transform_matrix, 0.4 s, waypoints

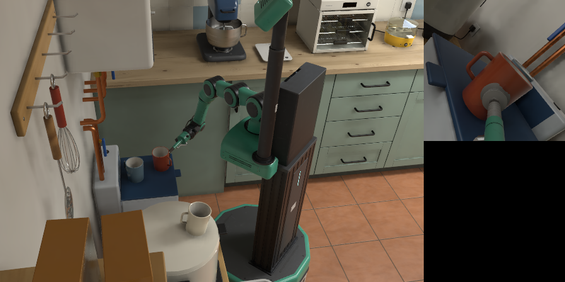R 476 140 47, -4 99 -10, 64 10 77, 0. Camera -643 1402 1419, 44 -66 -61, -82 -58 3
matrix: -0.771 0.636 -0.037 0.476 0.036 0.102 0.994 0.140 0.636 0.765 -0.101 0.047; gripper: 0.000

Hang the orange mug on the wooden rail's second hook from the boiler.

matrix: -0.765 0.643 -0.028 0.472 0.046 0.099 0.994 0.148 0.642 0.760 -0.105 0.124
